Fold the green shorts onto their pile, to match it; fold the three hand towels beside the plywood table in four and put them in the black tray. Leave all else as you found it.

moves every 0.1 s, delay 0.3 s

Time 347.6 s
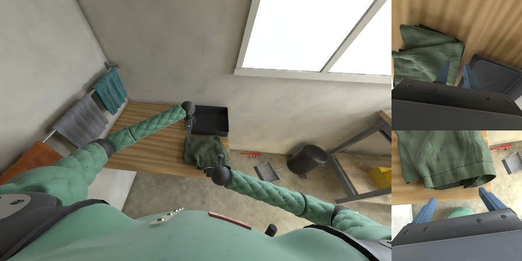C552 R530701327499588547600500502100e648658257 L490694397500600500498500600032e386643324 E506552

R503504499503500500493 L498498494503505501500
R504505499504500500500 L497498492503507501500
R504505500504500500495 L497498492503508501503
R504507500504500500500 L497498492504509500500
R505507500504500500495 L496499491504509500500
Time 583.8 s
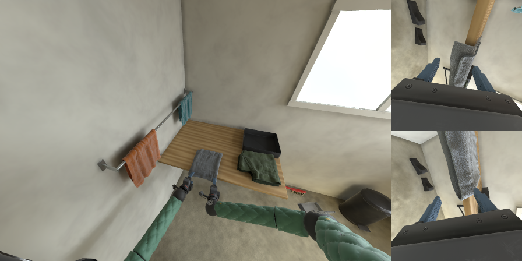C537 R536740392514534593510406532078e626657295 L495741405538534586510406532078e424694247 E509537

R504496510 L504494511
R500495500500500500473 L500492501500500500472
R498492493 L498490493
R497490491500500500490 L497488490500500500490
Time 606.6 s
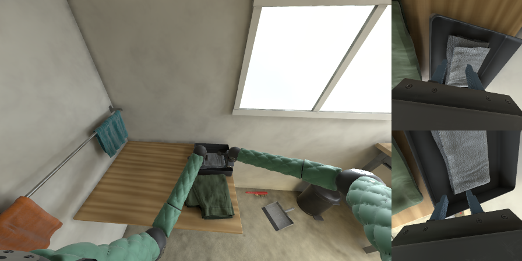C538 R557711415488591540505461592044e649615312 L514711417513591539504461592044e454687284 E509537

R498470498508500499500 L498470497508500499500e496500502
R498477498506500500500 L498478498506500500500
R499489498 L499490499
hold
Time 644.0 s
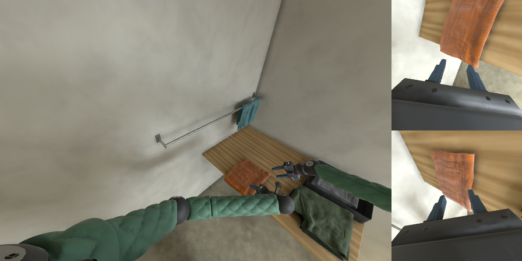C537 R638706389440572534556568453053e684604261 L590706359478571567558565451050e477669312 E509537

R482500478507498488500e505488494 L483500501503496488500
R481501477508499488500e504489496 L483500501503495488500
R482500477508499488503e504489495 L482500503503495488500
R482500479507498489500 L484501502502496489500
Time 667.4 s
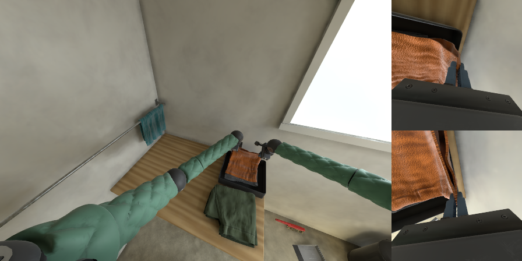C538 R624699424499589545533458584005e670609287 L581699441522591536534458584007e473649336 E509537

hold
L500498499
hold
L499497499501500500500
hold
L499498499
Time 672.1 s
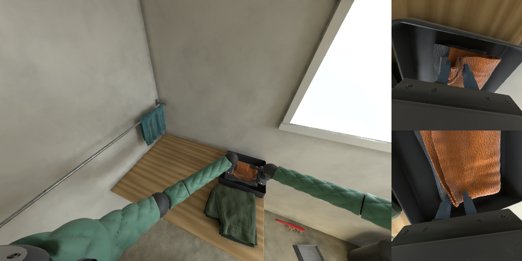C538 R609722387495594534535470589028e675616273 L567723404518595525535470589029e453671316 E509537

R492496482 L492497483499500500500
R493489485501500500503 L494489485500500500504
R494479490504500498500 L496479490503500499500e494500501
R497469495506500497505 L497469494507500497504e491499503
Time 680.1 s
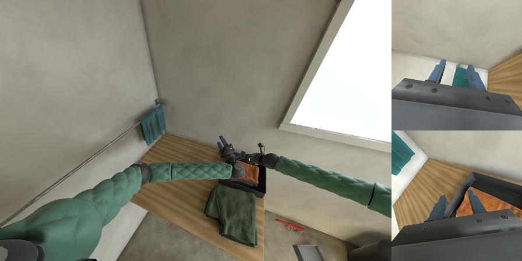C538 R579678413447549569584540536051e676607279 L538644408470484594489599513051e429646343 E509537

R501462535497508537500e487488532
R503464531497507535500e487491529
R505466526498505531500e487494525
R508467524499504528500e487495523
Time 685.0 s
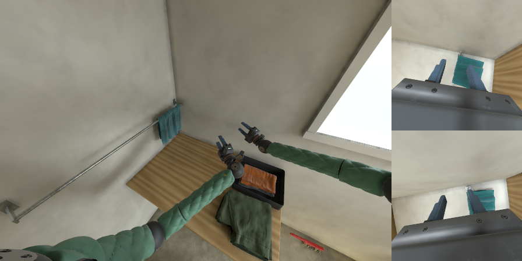C537 R582644447445483582489599513051e665602299 L537644409469484594489599513051e450685291 E509537

B513523566
B511519556
B509514543
B507510531
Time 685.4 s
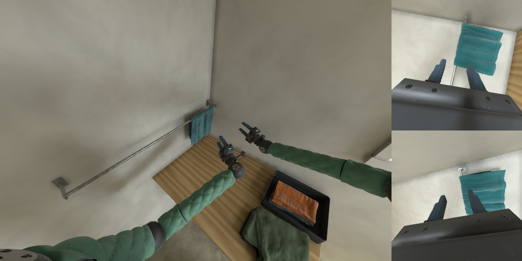C538 R583644446445483582489599513051e667602297 L538644408470484594489599513051e451685289 E509537

B504505515
hold
hold
hold
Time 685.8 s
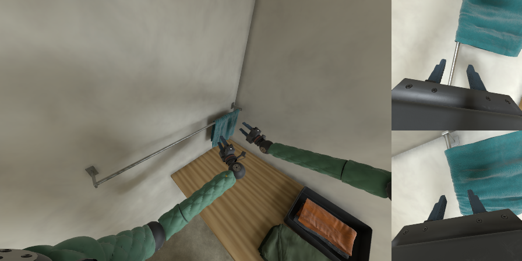C538 R584644445445483582489599513051e669602297 L539644407470484594489599513051e453685289 E509537

hold
hold
hold
hold
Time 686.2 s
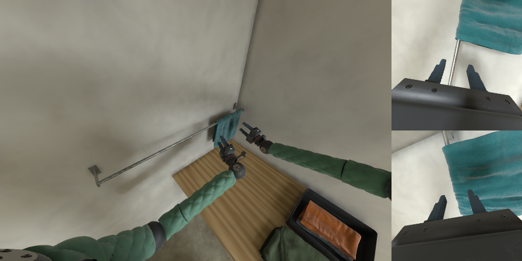C538 R583644446445483582489599513051e667602298 L538644408470484594489598513051e451685290 E509537

hold
R506499505501500501500 L506497505
R512500512502500502500 L513496512499500499500
R515501519503500502500 L517495518
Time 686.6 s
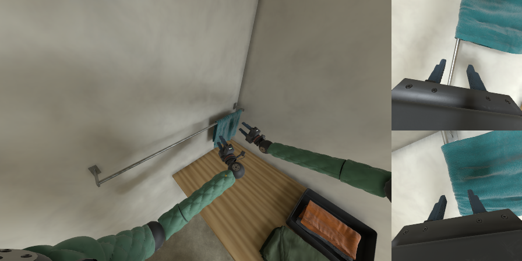C538 R583644446445483582489599513051e667602298 L538644408470484594489599513051e452685290 E509537

R515501522504500502500 L518496520499500499500
R516500524504500503500 L518495522499500499500
R516500524504500503500 L517495524498501499500
R514499524504501503500e474506527 L515494524498501498500
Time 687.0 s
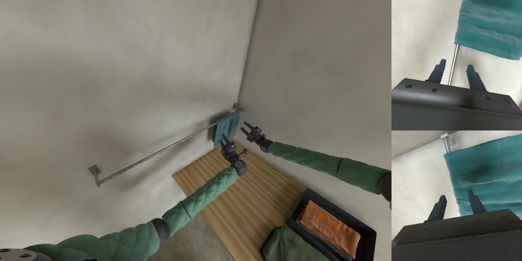C538 R588645453445479581486598516051e663602303 L544643415469485594490599512051e459682296 E509537

R510497524505501504500e469508530 L511494524498500498500
R506497524505501504500 L507494523498500498500
R502498522505500504500 L503495522
R497497519505500504500 L498496519498501499500
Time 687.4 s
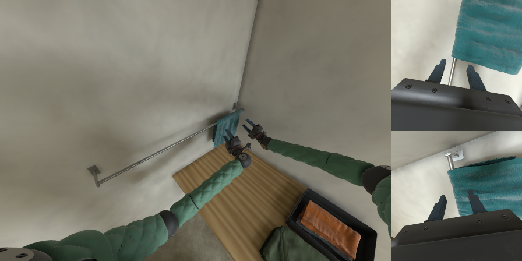C538 R595646463446471579481596522051e654604311 L551641425469488594492599510051e468677302 E509537

R492495516504501503500 L492495517498501498500
R487492516502501502500 L487495518
R484487517 L483495519
R484486516 L482496518
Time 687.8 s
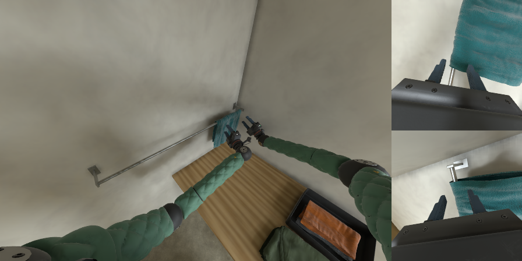C538 R596646472448463577476593528051e646607317 L552640433469491595493599508051e470674306 E509537

R485489515 L484496516
R488491513 L486496514
R489491511 L488497513e497492515
R490492509 L489498511
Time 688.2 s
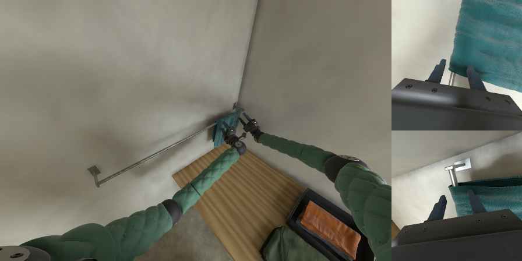C538 R590642479449461577474592530051e639608323 L546639441470492595495600507051e468673309 E509537

R491492507 L491497509
R492493505 L492496506
R494495503 L493497504
R496497501 L495498502
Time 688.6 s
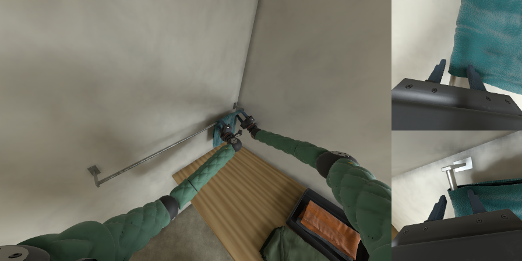C538 R586639485449461577475592530051e634607327 L542639447470492595495600507051e465671313 E509537

R498498500
hold
hold
R498498498
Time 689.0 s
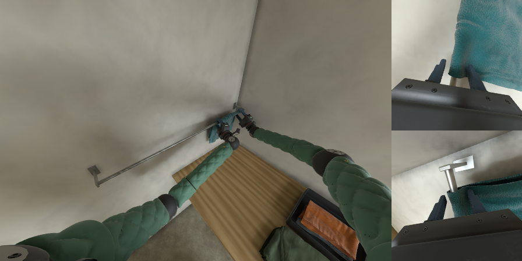C538 R584637487449461577475592530051e631606329 L539638450470492595495600507051e464670314 E509537

L499498499
L498498499
hold
hold
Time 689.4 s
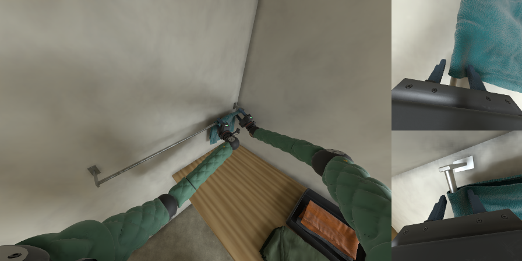C538 R584637487449461577475592530051e631606329 L539638450470492595495600507051e464670314 E509537

hold
hold
hold
hold
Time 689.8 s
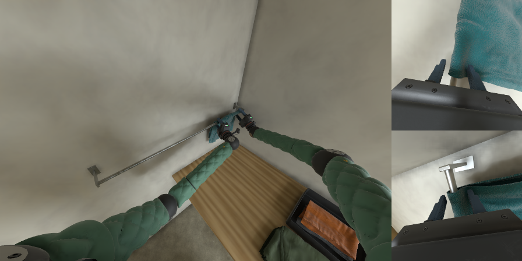C538 R584637487449461577475592530051e631606329 L539638450470492595495600507051e464670314 E509537

hold
hold
hold
hold
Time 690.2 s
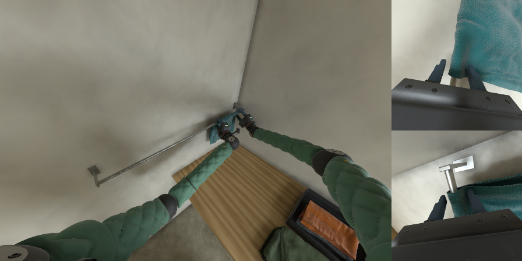C538 R584637487449461577475592530051e631606329 L539638450470492595495600507051e464670314 E509537

hold
hold
hold
hold
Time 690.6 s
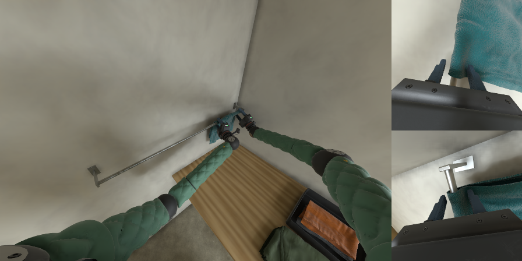C538 R584637487449461577475592530051e631606329 L539638450470492595495600507051e464670314 E509537

hold
R498498499500500500497 L498498500500500500497
R497498500e479501513 L497498500
L497498500
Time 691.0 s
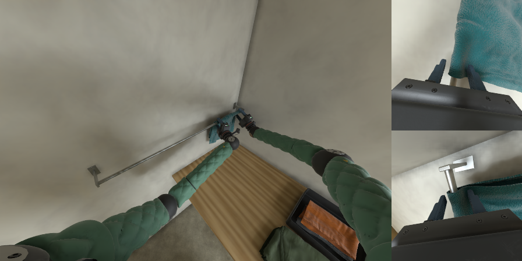C538 R584637487449461577475592530051e631606329 L539638450470492595495600507051e464670314 E509537

R497497500500500500497 L498499500500500500497
hold
R498497498500500500497 L499498499500500500497
hold
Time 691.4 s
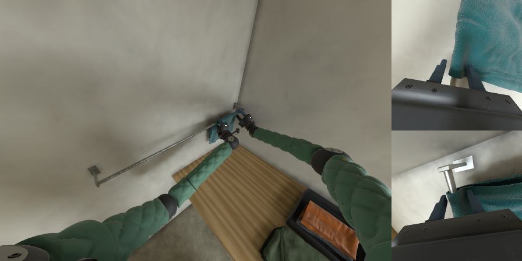C538 R584637488449461577475592530045e630605330 L539638450470492595495600507045e464670314 E509537

R499498498501500500497 L498498499500500500497
L498498499
R498498498500500500497 L498498499501500500497
R498498498
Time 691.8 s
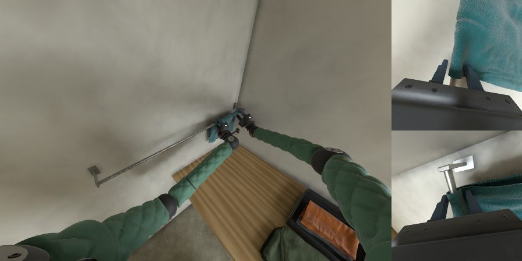C538 R584637488449461577474592530039e630605330 L539638450470492595494600506039e464670314 E509537

R498498498500500500497 L499498498500500500497
hold
R499498498500500500497 L499498499500500500497
hold
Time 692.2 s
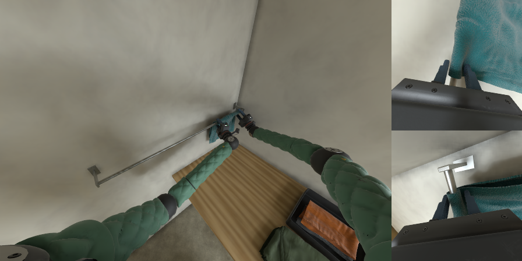C538 R584637488449461576474592530033e630605330 L539638450470492595494600507033e464670314 E509537

R499498498500501500497 L499498499500500500497
hold
R498499498500500500497 L498498499500500500497
hold
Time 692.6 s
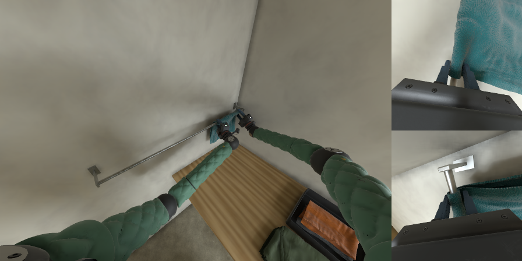C538 R584637488449461576474592530030e630605330 L539638450470492595494600507030e464670314 E509537

R498499498500500500497 L498499499500500500497
hold
R498500499500500499497 L499498499500500500497
hold
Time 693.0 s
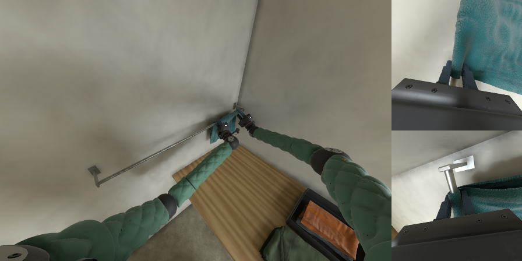C538 R584637488449460577474592530025e630606330 L539638450470492595494600507025e464670314 E509537

hold
R498500499499500500500
hold
hold
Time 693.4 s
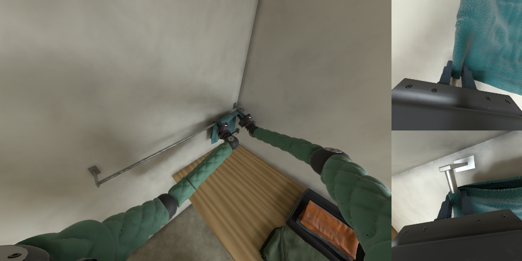C538 R584637488449460576475592531022e630606330 L539638451470492595494600507022e464670315 E509537

hold
hold
hold
hold
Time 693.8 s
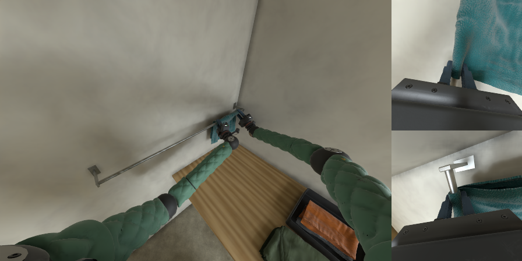C538 R584637488449461576475592530022e630606330 L539638451470492595494600506022e464670315 E509537

hold
hold
hold
R499500497 L500499497
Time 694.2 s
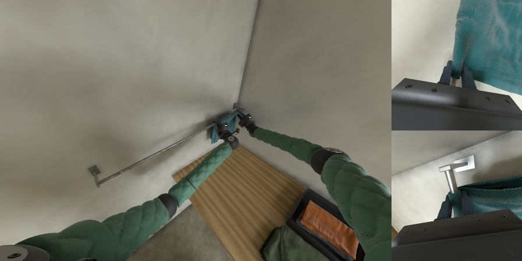C538 R584637488449461576475592530022e630606330 L539638451470492595494600506022e464670315 E509537

R500501496 L501499496
R501502494 L502499494
R502503493 L503499493
R503503493 L504499493
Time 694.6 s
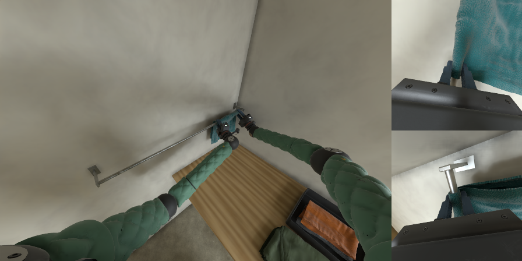C538 R584637488449461577475592530022e631605330 L539638450470492595494600507022e464670314 E509537

R503503493 L503499494
R503503493 L503499494
R503503494 L503499494
R502503494 L502499494
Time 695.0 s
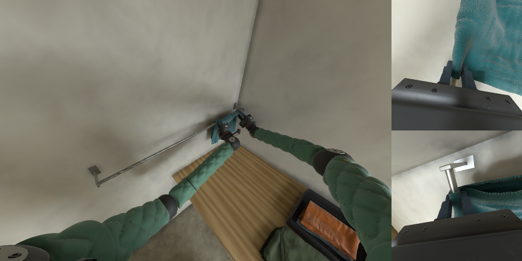C538 R585637486449461577475592530022e632606329 L540638449469492595494600507022e465670313 E509537

R502502494 L501499495500500500497
R502502494 L501499495
R502502495500500500497 L501499496
R501500495 L501499496500500500497
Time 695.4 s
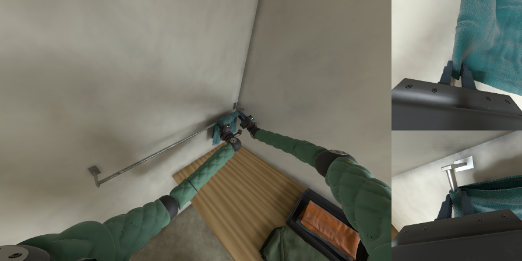C538 R586639485449461577475592530021e634606327 L542638447470492595494600507020e465671312 E509537

R501499495500500500497 L502498495
R502499494 L503497493500500499497
R503499492500500500497 L504496492
R505498491 L505496492501500500497
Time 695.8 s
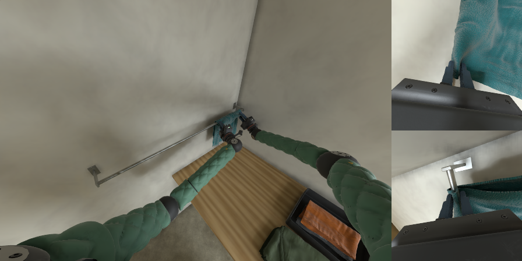C538 R587640483449461576474592530016e635607326 L543639445470492595494600506015e466671311 E509537

R505497492500500500497 L505495492
L502496494500500500497
R499498497500500499497
hold
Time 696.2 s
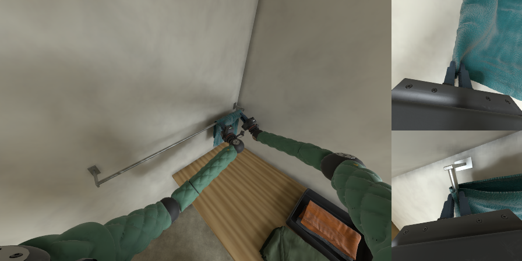C538 R590640481449461577474592530010e639607324 L545638443470491595494600507010e467672310 E509537

hold
hold
hold
hold
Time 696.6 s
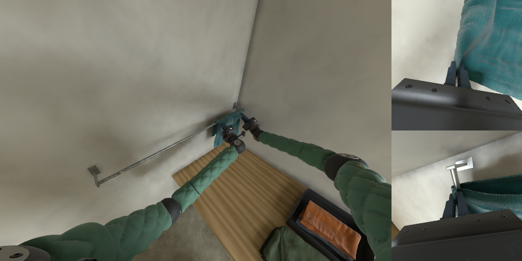C538 R590640480449461577475592530007e639606323 L546637442470492595494600507006e467672310 E509537

R498497499
hold
hold
hold
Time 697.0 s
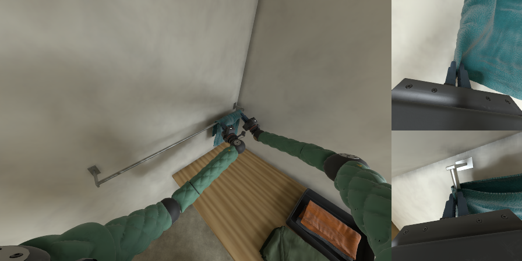C538 R590640480449461577475592530007e639606323 L546637442470492595494600507006e468672310 E509537

hold
hold
hold
hold
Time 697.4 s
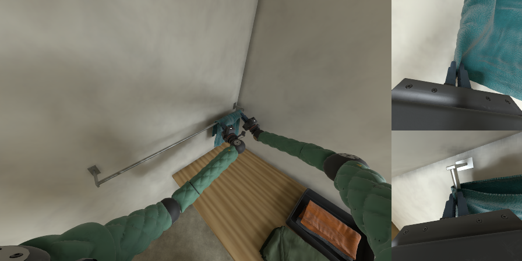C538 R590640480449461577475592530007e639606324 L546637442470492595494600507006e468672310 E509537

hold
hold
hold
hold
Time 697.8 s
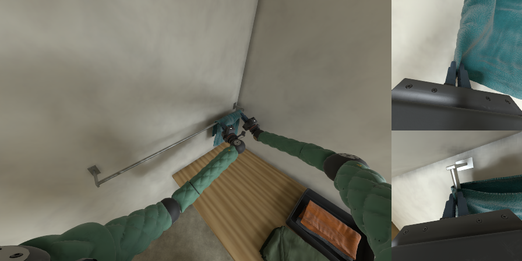C538 R590640480449461577475592530007e639606323 L546637442470492595494600507006e468672310 E509537

hold
hold
hold
hold
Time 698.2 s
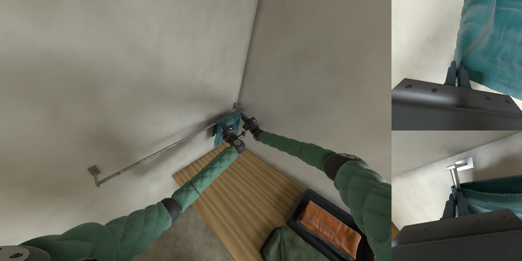C538 R590640480449461577475592530007e639606324 L546637442470492595494600507006e468672310 E509537

hold
hold
hold
hold
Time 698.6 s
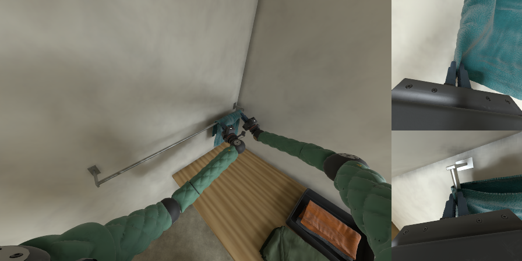C538 R590640480449461577475592530007e639606324 L546637442470492595494600507006e468672310 E509537

hold
hold
hold
hold
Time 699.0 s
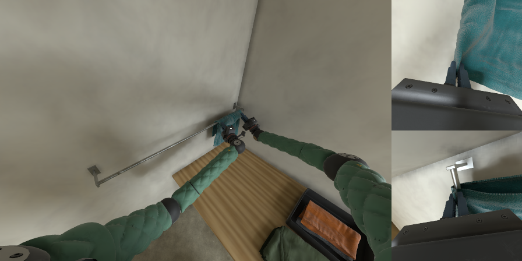C538 R590640480449461577475592530007e639606324 L546637442470492595494600507006e468672310 E509537

hold
L499497499
R499495498498500499500 L499493498499500499500
R499492497496500497500 L500488497
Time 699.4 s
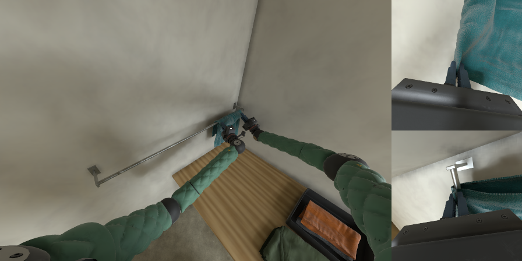C538 R590640480449461577475592530007e639606324 L546637442470492595494600507006e468672310 E509537

R500488497495500496500 L500483496498500498500
R499488496495500496500 L500481496498500498500
R500486496494500495500 L500479496497500498500
R500484496493500494500e506479503 L501478496497500498500
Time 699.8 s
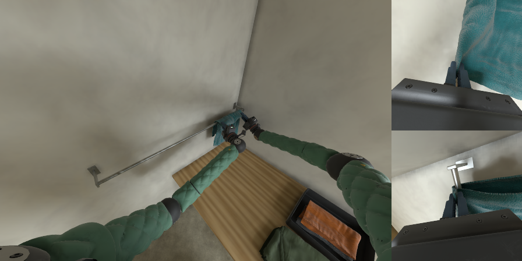C538 R590638480448465578478594527007e643603322 L546635441470493595495600505006e469672310 E509537

R500482497492500493500e506475504 L501475495497500497500
R501480496492500493500e507474502 L500474495497500497500
R501479495492500493500e506473503 L500473495497499497500
R501477495491500493500 L501470494497500497500
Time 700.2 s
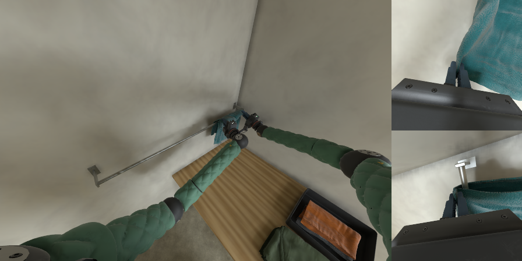C538 R591633479446477581485597518007e650594319 L547626440470498595499600501006e473670311 E509537

R501475495491500492500 L501467493496500497500
R501474494491500492500 L500464493496500496500e518486512
R502471493492500493500 L500462493496500496500
R502465493493500494500 L499459493496500496500
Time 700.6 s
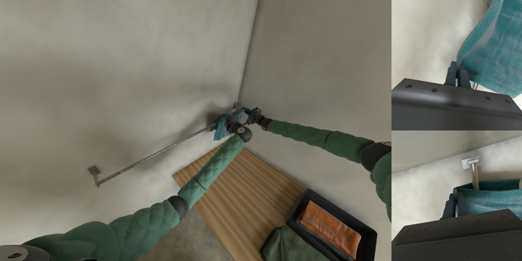C538 R592624478444493583495600506007e657580317 L547615438470504595503600496006e478668312 E509537

R501459493494500495500 L499460492496499497500e516480517
R501454493494500496500 L500462492496500497500e505477526
R501454492495500496500 L499467492496500496500e505479523
R500453492495500496500 L498471491496500496500e512482515
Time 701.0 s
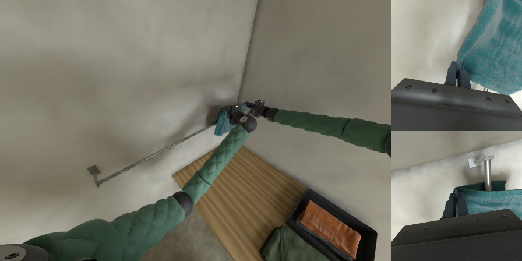C538 R593611476444507583505600495007e661563314 L548599436470512595509599490006e485662317 E509537

R501459491495500496500 L500480490496500496500e512486510
R502466490495500496500 L500487490496500496500e506488510
R501480490495500496500 L500497489495500496500e503492507
R501489490494500495500 L501505489494500496500e503495503
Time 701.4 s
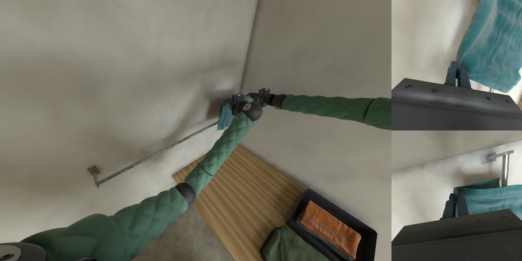C538 R594592473445516582510599488007e662541311 L549586432471519594513598484006e487656323 E509537

R502502489493500494500 L501512489494500495500e506500497
R502510488493500494500 L500515488494499495500
R502519487493500494500 L500520486494500495500
R503522487493500495500 L501523486494500495500
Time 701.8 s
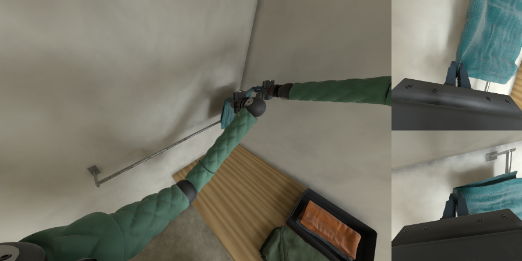C538 R596585469446526580517597480007e659524309 L549587429472528592519595477006e487655323 E509537

R502527486494500495500 L501526487495500496500
R501529486494500495500 L501526488495500496500e494507494
R501532487494500495500 L500527489496500496500e485505503
R500531489495500496500 L498527490496500497500e488506499
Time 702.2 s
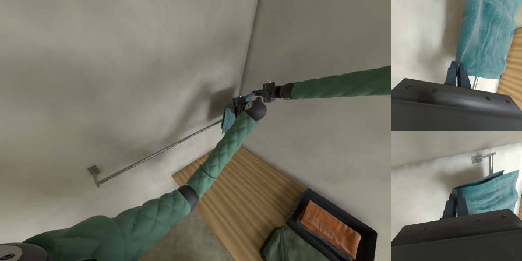C538 R598593464449538577524593471007e656517310 L550596423474538589526591469006e489660316 E509537

R500530490496500497500 L499526491496500497500e497508492
R501526490497500497500 L500521491497500497500
R501516492498500498500 L500513493498500498500
R500503496499500499500
